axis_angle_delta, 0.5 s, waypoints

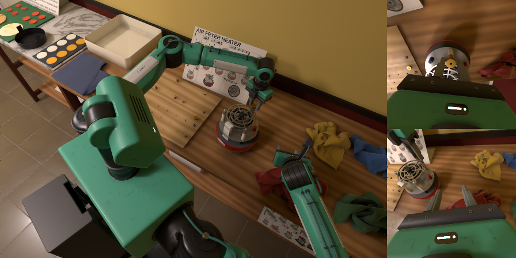R 567 -216 1101, 69 42 -59, 52 -85 0, 52. L 696 34 1046, 1 -1 -100, -8 -100 1, 31. Base. Camera -10 -323 1887, 40 43 -81, 74 -67 1

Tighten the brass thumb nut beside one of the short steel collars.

right position: 0.0 0.0 0.0; rotation: -0.98 0.17 0.04 0.1
left position: 0.0 0.1 0.0; rotation: 0.00 -0.01 1.00 64.2
base: 0.0 0.0 0.0
